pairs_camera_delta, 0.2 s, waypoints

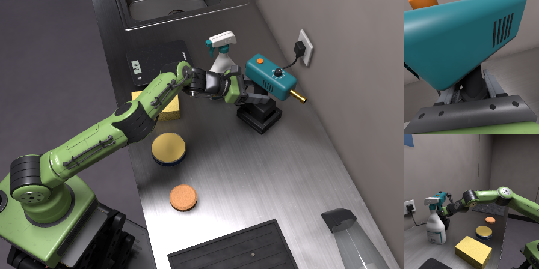R 183 -131 1337, 93 10 36, 12 83 -55, 54. Camera 2091, -1 -54 -84

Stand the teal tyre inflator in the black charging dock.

position x=-1 y=+5 z=+9 rotation rx=+0.2 ry=+0.5 rz=-0.3 grip=-10
